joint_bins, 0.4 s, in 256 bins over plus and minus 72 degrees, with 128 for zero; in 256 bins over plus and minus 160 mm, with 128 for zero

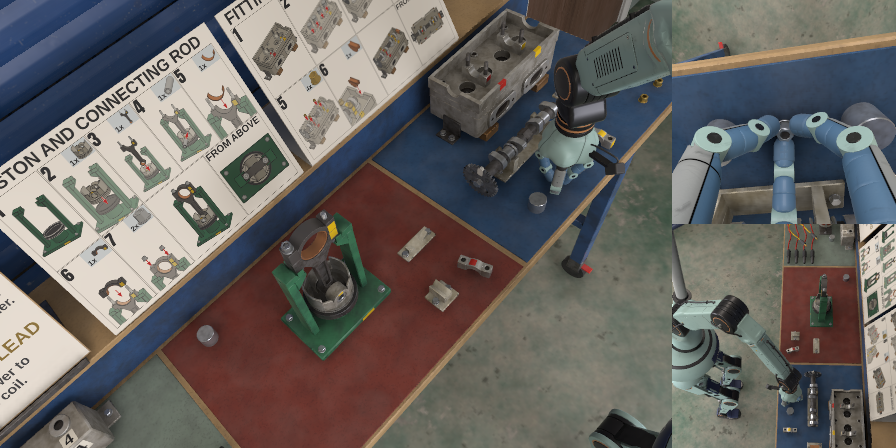R joints 30 35 100 6 37 -87, 426 -261 15, 0 -1 -100, 62 79 0, 11, tips 0 -13 147, 12 7 147, -11 7 147. Torso joints 274. Base. Camera 188 358 863, 48 -28 -83, -70 -70 -17

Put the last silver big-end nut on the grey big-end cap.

127 124 128 127 132 128 0 128 138 120 115 120 117 141 120 116 128 128 128 128
